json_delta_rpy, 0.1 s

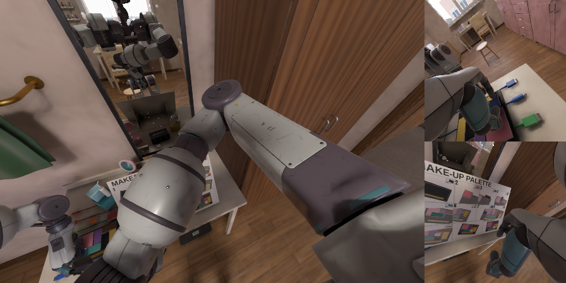R 282 92 217, 1 0 -100, 82 -57 1, 24, tips 24 27 133, 25 89 135, 9 54 92. L 354 489 17, 4 0 -100, 96 26 3, 12, tips 24 -35 134, 27 -78 136, 9 -55 78. Base. Camera 148 -18 758, 70 -16 -70, -22 -97 0

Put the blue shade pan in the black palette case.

{"right": {"grip": 0.21}, "left": {"position": {"x": -0.4, "y": 0.1, "z": 0.0}, "grip": 0.00, "thumb": {"thumb_x": -1.9, "thumb_y": 5.0, "thumb_z": 2.0}, "index": {"index_x": -1.0, "index_y": -4.0, "index_z": 2.0}}}
